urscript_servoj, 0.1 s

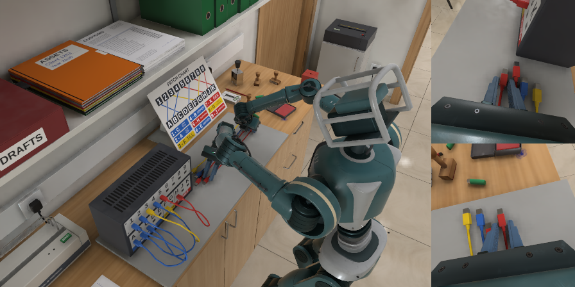R joints 97 13 -125 61 -93 84 127, 594 -227 30, 9 -52 -85, -98 -18 1, 21. L joints 96 -3 -129 55 -79 98 152, 528 140 31, -12 63 -77, 98 18 -1, 21. Torso joints 403. Base. Camera -223 889 1150, 52 -54 -66, -73 -68 0
servoj([1.6962, 0.2324, -2.1784, 1.0715, -1.6271, 1.4628, 2.2246]) # right
rq_move(207) # right
servoj([1.6784, -0.0470, -2.2558, 0.9622, -1.3841, 1.7103, 2.6479]) # left
rq_move(207) # left
set_torso([0.403])
set_base([0.000, 0.000, 0.0000])

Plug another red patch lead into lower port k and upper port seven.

servoj([1.6968, 0.2429, -2.1801, 1.0708, -1.6300, 1.4579, 2.2159]) # right
servoj([1.6806, -0.0395, -2.2570, 0.9691, -1.3856, 1.7075, 2.6473]) # left
set_base([0.000, 0.000, 0.0001])
